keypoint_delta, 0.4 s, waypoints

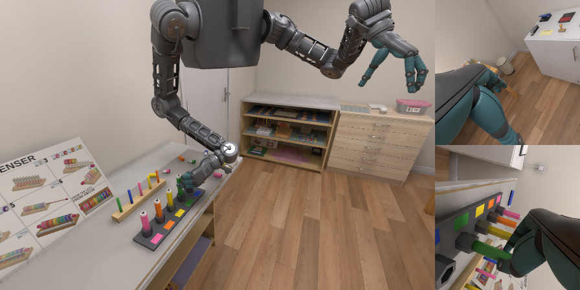R -148 458 623, -90 39 19, -19 4 -98, 7, tips 17 31 125, 16 60 125, 7 44 64, -10 43 56. L 471 93 568, 0 100 0, -56 0 83, 96, tips 15 12 123, 21 -106 124, 4 -106 125, -13 -107 122. Base. Camera 570, -1 43 90, 100 1 0

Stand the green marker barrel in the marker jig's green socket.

R499511500500501494502500507t501508498i501494498m500500500r500500500 B500500500
